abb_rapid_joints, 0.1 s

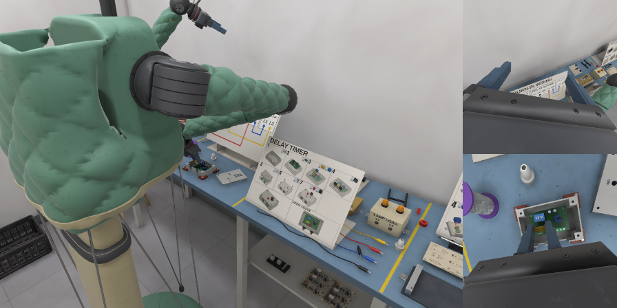R joints 74 0 -120 108 -140 83 125, 500 216 59, 44 -1 -90, -1 -100 0, 23. L joints 51 46 -19 128 -118 83 16, 728 245 656, 74 -45 -51, -56 -82 -9, 110. Torso joints 865. Base. Camera -373 -815 840, 65 59 -49, 67 -74 -1
T_ROB_R: MoveAbsJ [74.1,-0.4,-120.0,108.3,-139.9,82.6,124.7], vmax, fine, tool0;
T_ROB_R: g_MoveTo 22.8;
T_ROB_L: MoveAbsJ [50.8,46.4,-18.5,128.3,-117.8,83.2,16.3], vmax, fine, tool0;
T_ROB_L: g_MoveTo 110.0;
Set_torso [865.4];
Set_base [0.0,0.0,0.0];

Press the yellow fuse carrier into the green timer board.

T_ROB_R: MoveAbsJ [74.0,-0.4,-120.1,108.2,-140.0,82.5,124.7], vmax, fine, tool0;
T_ROB_R: g_MoveTo 0.0;
Set_base [0.2,0.2,0.0];
